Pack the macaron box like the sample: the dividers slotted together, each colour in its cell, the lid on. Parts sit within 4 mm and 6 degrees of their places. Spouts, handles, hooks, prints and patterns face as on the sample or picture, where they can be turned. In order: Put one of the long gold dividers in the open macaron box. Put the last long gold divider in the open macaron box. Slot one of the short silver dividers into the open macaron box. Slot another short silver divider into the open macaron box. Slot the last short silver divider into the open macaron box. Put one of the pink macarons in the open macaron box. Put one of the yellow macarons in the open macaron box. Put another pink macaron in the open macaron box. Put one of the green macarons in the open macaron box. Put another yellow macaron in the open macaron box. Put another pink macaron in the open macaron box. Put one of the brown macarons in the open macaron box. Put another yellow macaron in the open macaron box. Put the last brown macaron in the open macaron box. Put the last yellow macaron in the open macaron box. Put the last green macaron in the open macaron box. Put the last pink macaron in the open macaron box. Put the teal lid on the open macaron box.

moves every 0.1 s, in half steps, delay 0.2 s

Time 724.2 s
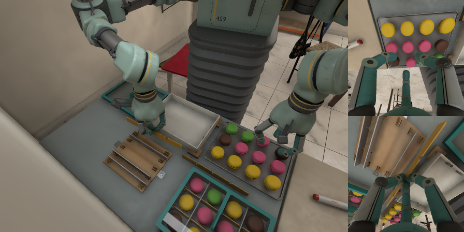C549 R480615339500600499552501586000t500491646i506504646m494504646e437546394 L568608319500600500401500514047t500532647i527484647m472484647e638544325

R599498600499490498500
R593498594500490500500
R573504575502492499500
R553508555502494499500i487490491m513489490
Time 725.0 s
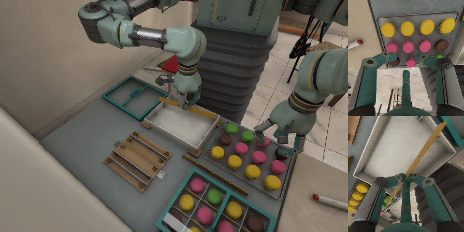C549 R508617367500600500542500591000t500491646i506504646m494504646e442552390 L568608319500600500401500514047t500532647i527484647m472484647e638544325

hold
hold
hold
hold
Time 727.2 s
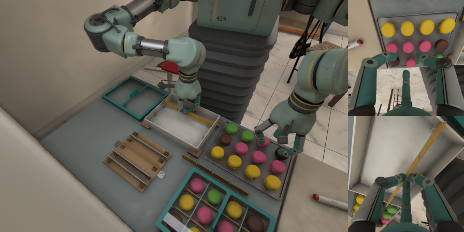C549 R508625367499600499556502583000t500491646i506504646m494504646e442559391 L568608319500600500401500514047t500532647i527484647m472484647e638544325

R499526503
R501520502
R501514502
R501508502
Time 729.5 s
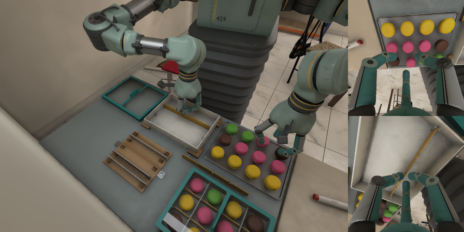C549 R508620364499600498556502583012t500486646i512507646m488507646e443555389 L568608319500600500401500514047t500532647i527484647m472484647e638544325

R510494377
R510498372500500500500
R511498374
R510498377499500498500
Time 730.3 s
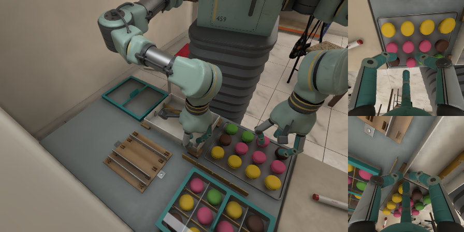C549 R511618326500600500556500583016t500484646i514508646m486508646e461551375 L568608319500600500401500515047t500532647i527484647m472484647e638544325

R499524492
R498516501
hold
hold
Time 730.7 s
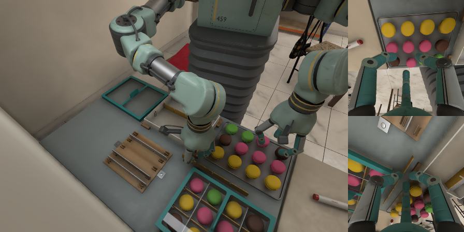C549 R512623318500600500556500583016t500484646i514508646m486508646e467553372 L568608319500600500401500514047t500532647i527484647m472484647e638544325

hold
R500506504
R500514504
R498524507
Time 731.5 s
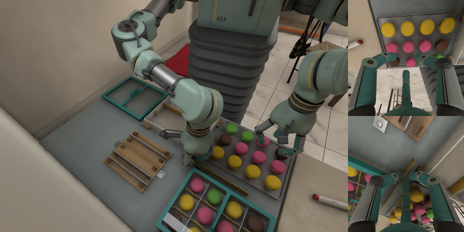C549 R512628318500600500556500583016t500484646i514508646m486508646e467556372 L568608319500600500401500514047t500532647i527484647m472484647e638544325

R500510504
R499504503500502500500
Rt500504500i497498500m503498500
Rt500505500
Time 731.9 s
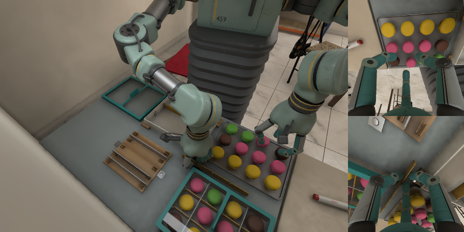C549 R512631318500600500556500583016t500484646i514508646m486508646e468559373 L568608319500600500401500515047t500532647i527484647m472484647e638544325

R499496503i497498500m503498500
Rt500505500i496498500m504498500
Rt500505500m504498500
Rt500505500i496498500m504498500
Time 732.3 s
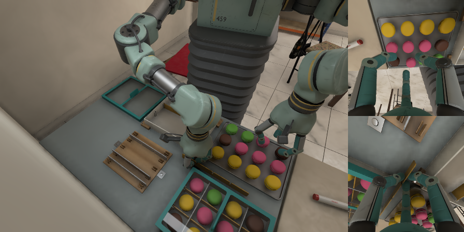C549 R512631318500600500557500582009t500488646i511506646m489507646e468559372 L568608319500600500401500514047t500532647i527484647m472484647e638544325

R499496503t500499500i501500500m504497500
R499486503i501500500m504496500
R497470503t500501499i499499499m503497499
R499442503500498500500t500509496i492495496m506496495
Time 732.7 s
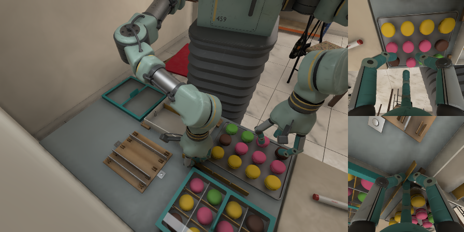C549 R512631318500600500557500582005t500490647i509506647m492506647e468559372 L568608319500600500401500514047t500532647i527484647m472484647e638544325

R496420508t500514494i486492492m511494492
R488416524500496500500t500516492i484490490m515491489
R473430548500496500500
R454458577500492500500t500513493i487489491m514490490
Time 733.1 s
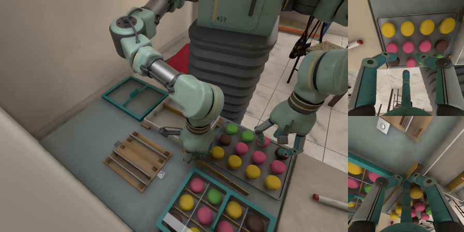C549 R511620318500600500556500583000t500492646i506506646m494505646e466551372 L568608319500600500401500515047t500532647i527484647m472484647e638544325

R439478600500490500500
R431494613500488500500
R429496618502488499500e405506578
R429498618502488499500
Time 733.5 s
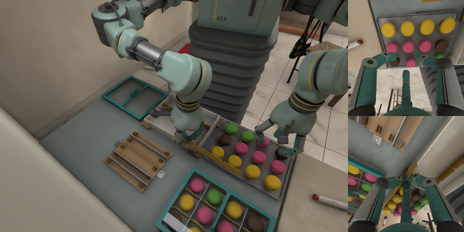C549 R504615330500600499553501585000t500492646i506505646m494505646e455548378 L568608319500600500401500514047t500532647i527484647m472484647e638544325

R431498618502488499500
R435498612500488500500
R442500601500490500500
R454504577500492500500
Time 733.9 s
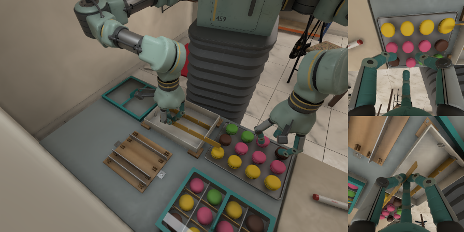C549 R490615352500600499546500589000t500492646i506505646m494505646e435548396 L568608319500600500401500514047t500532647i527484647m472484647e638544325

R469510554502494499500
R485518529
R494522513
R500520504
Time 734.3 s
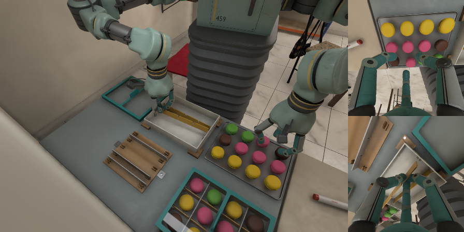C549 R484617363500600500542500591000t500492646i506505646m494505646e429549406 L568608319500600500401500514047t500532647i527484647m472484647e638544325

R501514502m513489490
hold
hold
hold
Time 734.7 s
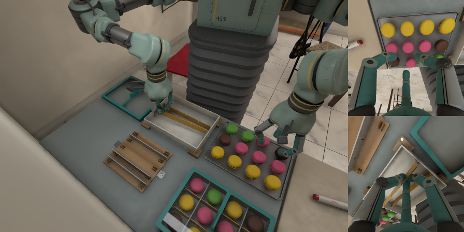C549 R483620363500600500542500591000t500492647i506505646m494505646e429550406 L568608319500600500401500515047t500532647i527484647m472484647e638544325

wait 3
R498502501492494495500
R496506501484490491500
R496510501484490491500
R497512503492496495500
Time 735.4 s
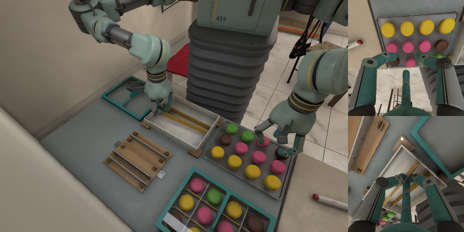C549 R484620363501600499541500591000t500492647i506505646m494504646e428551407 L568608319500600500401500514047t500532647i527484647m472484647e638544325

R503510507497508497500
R507506512499520498500
R510500515500526500500t499514492i488488491
R510498515500526500500
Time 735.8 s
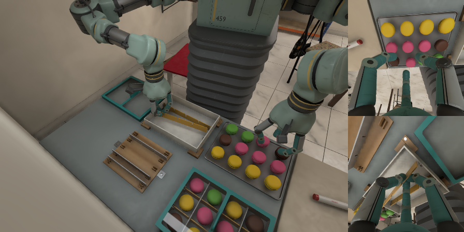C549 R483622363505600493539505592000t500492647i506505646m494504646e426553411 L568608319500600500401500514047t500532647i527484647m472484647e638544325

R507498512500518500500
R505500509500510500500
R501502504500504500500
R501504504
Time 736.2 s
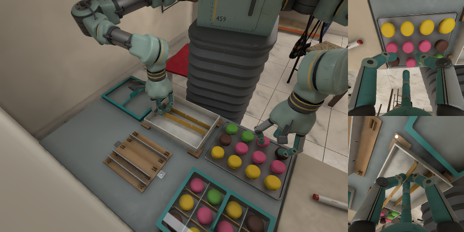C549 R485622365504600492551505586000t500492647i506505646m494504646e426555412 L568608319500600500401500514047t500532647i527484647m472484647e638544325

R501508502
R501512502
R501518502
R501522502
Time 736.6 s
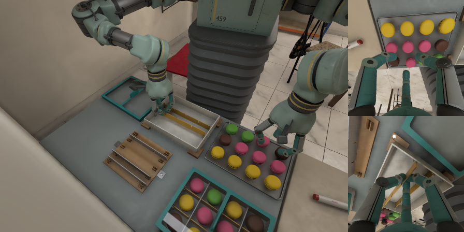C549 R485623365504600492553505585000t500492647i506505646m494504646e426556412 L568608319500600500401500514047t500532647i527484647m472484647e638544325

R501524502
R501524502
R499520503
R499516503t499514492m512489491
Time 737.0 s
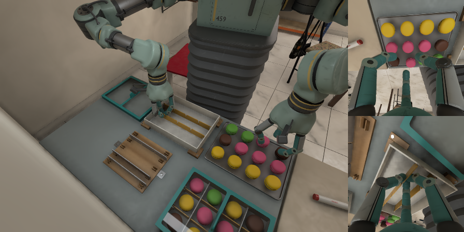C549 R485627365504600492553504585000t500492647i506505646m494504646e427558412 L568608319500600500401500515047t500532647i527484647m472484647e638544325

Rt499514492
Rt499514492i489488491
R501500502t499514492
Rt499514492
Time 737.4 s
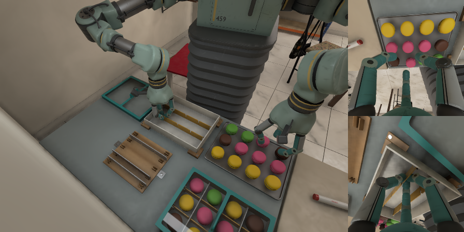C549 R485630365504600492553504585000t500492647i506505646m494504646e427560412 L568608319500600500401500514047t500532647i527484647m472484647e638544325

Rt499514492
R501498502t499511494i491491493m509492493
Rt500504498i497497498m503497498
Rt500499500i501500500m499500500
Rt500498500i502501500m498501500
Rt500497500i503501500m497501500
Rt500496500i504501500m496502500
Ri504501500
Ri503501500
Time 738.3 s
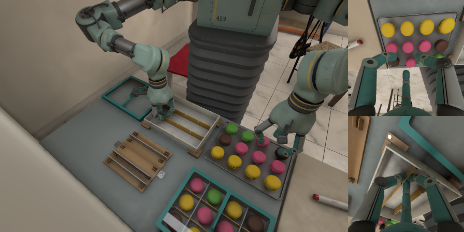C549 R485631365504600492553504585005t500489647i508507646m492506646e427561412 L568608319500600500401500514047t500532647i527484647m472484647e638544325

R501496502
R501484502
R501468502i500499500
R499442496m499500500
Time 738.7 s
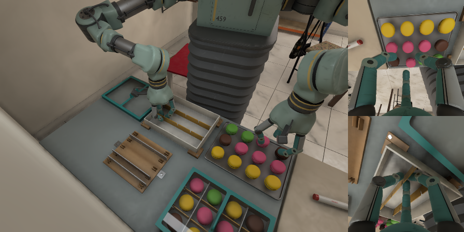C549 R485631365504600492553504585011t500486647i511508646m489507646e427560412 L568608319500600500401500515047t500532647i527484647m472484647e638544325

R492426484t500497499i502500500m497501500
R476434453503502501500t500497500i502501501
R460456421t500498500i502501501
R448480394505504502500
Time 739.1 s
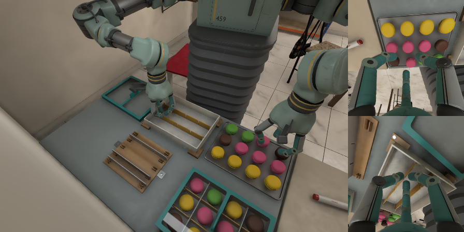C549 R484623364504600492553505585012t500486647i512507646m488508646e426556412 L568608319500600500401500515047t500532647i527484647m472484647e638544325

R441490381505504502500i501500500
R437496376506504504500m499500500
R437496376
R437496376503504503500
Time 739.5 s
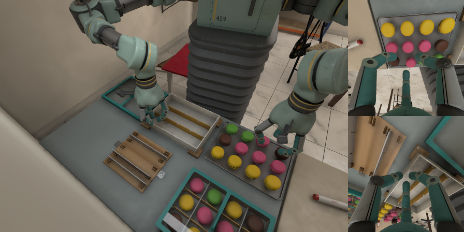C549 R477618349503600495554503584016t500483647i514508647m486509646e429551405 L568608319500600500401500514047t500532647i527484647m472484647e638544325

R438498378503504503500
R440498384504504505500
R444500395504502505500
R458510422
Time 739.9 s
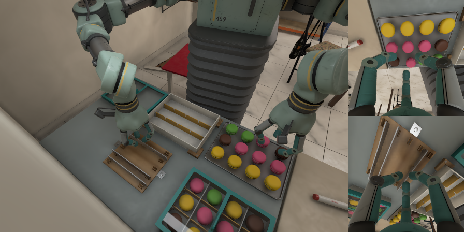C549 R465618325502600498556500583017t500483647i514508646m486509646e441549390 L568608319500600500401500515047t500532647i527484647m472484647e638544325

R473522450501502502500
R486526480
R494520496 L500496504
hold
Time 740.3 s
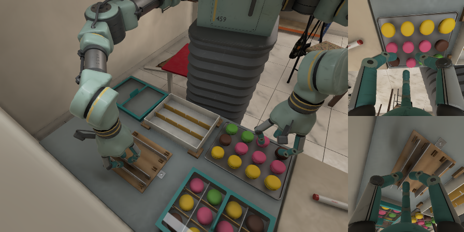C549 R458620311500600501557499582017t500483647i514508646m486509646e452550381 L568608319500600500401500515047t500532647i527484647m472484647e638544325

hold
hold
hold
R501510504
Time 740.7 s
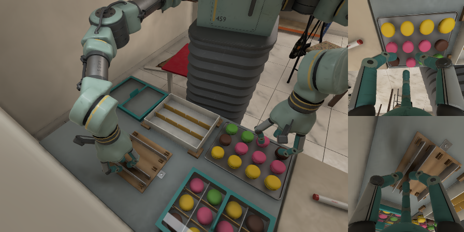C549 R458622310500600500557500582017t500483647i514508646m486509646e452551380 L568608319500600500401500514047t500532647i527484647m472484647e638544325

R502520506
R502532506
R500532506
R500526506
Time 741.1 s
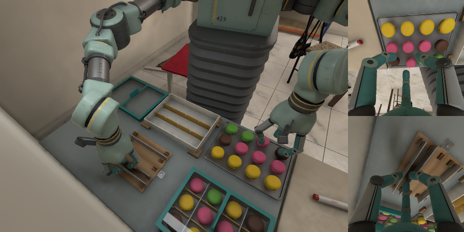C549 R458625310500600500557500582017t500483647i514508646m486509646e453553380 L568608319500600500401500514047t500532647i527484647m472484647e638544325

R500516504
hold
Rt500505500i497498500m503498500
Ri496498500m504498500
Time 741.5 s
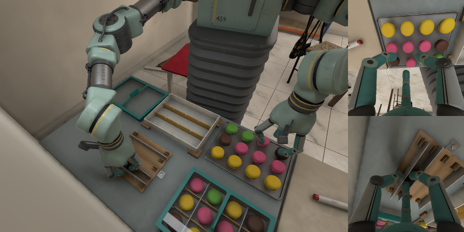C549 R458629311500600500557500582017t500483647i514508646m486509646e454555380 L568608319500600500401500514047t500532647i527484647m472484647e638544325

R499496503t500505500i496498500m504498500
Rt500505500i496498500m504497500
Rt500505500i496498500m504497500
Ri496497500m504497500
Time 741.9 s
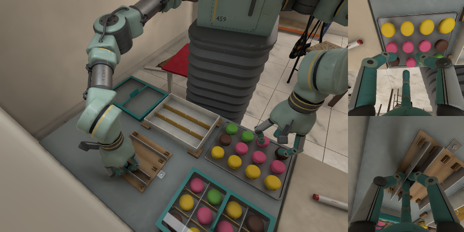C549 R458629310500600500557500582008t500489647i511506647m489507646e454555380 L568608319500600500401500515047t500532647i527484647m472484647e638544325

R501496504t500500499i500499499m505497499
R501486504m506496499
R501470504t500506497i495496497m504497497
R502442506t500513495i488493494m508494494
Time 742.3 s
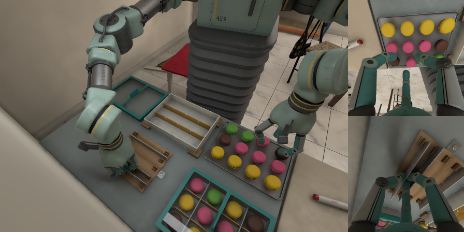C549 R457629310500600500557500582004t500490648i509505647m492505647e454555380 L568608319500600500401500514047t500532647i527484647m472484647e638544325

R503424507500498500500t500517492i483490490m513492490
R511424513500494500500i484489490m514490490
R522444519500486500500i486489490
R540468532500474500500
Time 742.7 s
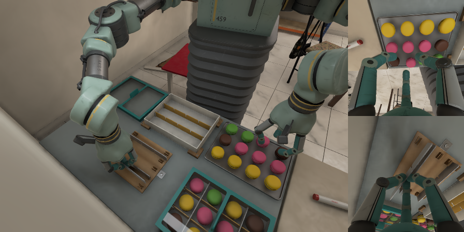C549 R458619311500600500556500583000t500492647i506505646m494505646e451548381 L568608319500600500401500515047t500532647i527484647m472484647e638544325

R551482541500462500500
R563492549500454500500
R567496554500452500500
R570498555500452500500
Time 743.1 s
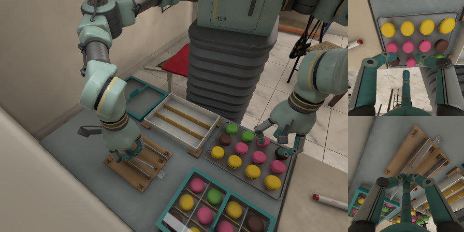C549 R466615316500600500540500592000t500492647i506505646m494505646e447545384 L568608319500600500401500514047t500532647i527484647m472484647e638544325

R570498555500452500500
R569496553502452499500i487488490m513489490
R569498553502452499500
R569498553502452499500
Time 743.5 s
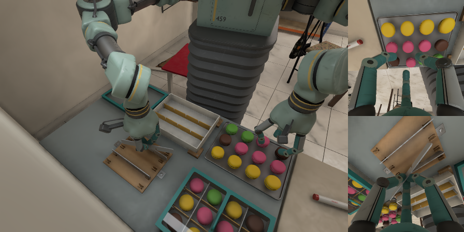C549 R477615325499600499512501599000t500492647i506505646m494505646e444544387 L568608319500600500401500514047t500532647i527484647m472484647e638544325

R570498555499452498500
R569498553499452498500
R569498553499452498500
R569498553502452499500
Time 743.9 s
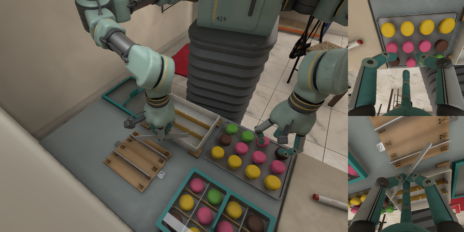C549 R489615334500600499484500599000t500492647i506505646m494505646e444543387 L568608319500600500401500514047t500532647i527484647m472484647e638544325

R569496553502450499500
R569496553500452500500
R571496553500452500500i488487490m512488490
R569498553500452500500
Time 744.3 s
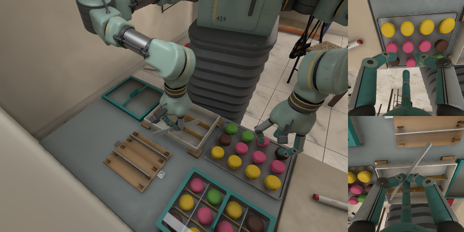C549 R499615342500600500460500592000t500492647i506505646m494505646e445542386 L568608319500600500401500514047t500532647i527484647m472484647e638544325

R566500552502454499500
R552504542502462499500
R540508532500472500500
R522516518500484500500
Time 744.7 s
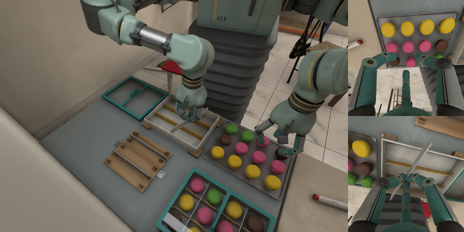C549 R511615350500600500436500577000t500492647i506504646m494504646e449541382 L568608319500600500401500514047t500532647i527484647m472484647e638544325

R511522511
R502522506
R500514504
R499506503
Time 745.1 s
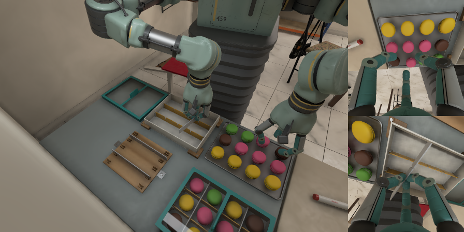C549 R515618353500600500429499570000t500492647i506504646m494504646e452542380 L568608319500600500401500514047t500532647i527484647m472484647e638544325

hold
hold
hold
Rt500515491i489487491m511488491
hold
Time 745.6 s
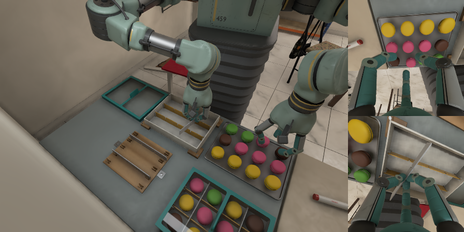C549 R515620353500600500429499570000t500492647i506504646m494504646e452544380 L568608319500600500401500515047t500532647i527484647m472484647e638544325

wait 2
R496502501495500493500
R494506500492500490500
R492510501492500490500
R494512502496498495500
R498508501499490498500
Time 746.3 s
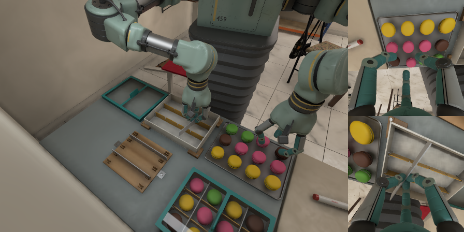C549 R514621353504600497429505570000t500492647i506504646m494504646e449546382 L568608319500600500401500514047t500532647i527484647m472484647e638544325

R501506502500480500500
R501500502500474500500
R501500502500474500500
R499498503500482500500
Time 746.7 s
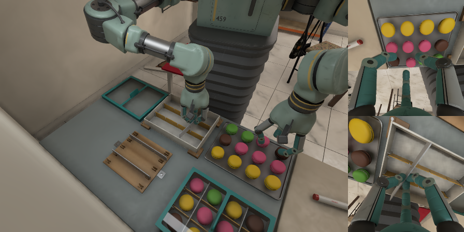C549 R514622353505600497423505564000t500492647i506504646m494504646e449547382 L568608319500600500401500514047t500532647i527484647m472484647e638544325

R499500503500488500500t500516491i490487492m510488492
R499500503
R499502503
R499506503
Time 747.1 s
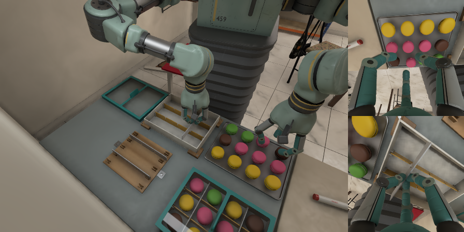C549 R514622353505600498418505557000t500492647i506504646m494504646e449546382 L568608319500600500401500515047t500532647i527484647m472484647e638544325

R499512503
R499518503
R500524504
R500526504
